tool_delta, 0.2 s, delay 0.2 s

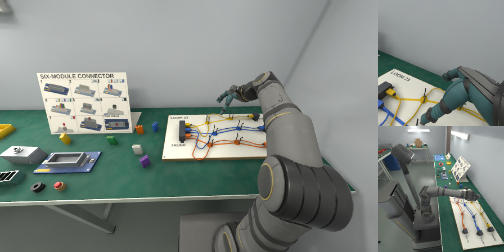R 145 319 499, -48 87 6, 4 -5 100, 81, tips 13 -11 103, 18 89 104, 3 89 106. Base. Camera 475, 0 66 75, 100 0 0

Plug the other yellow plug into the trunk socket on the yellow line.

R475501470499511491500t500500500i500501500m500500500 B500500500
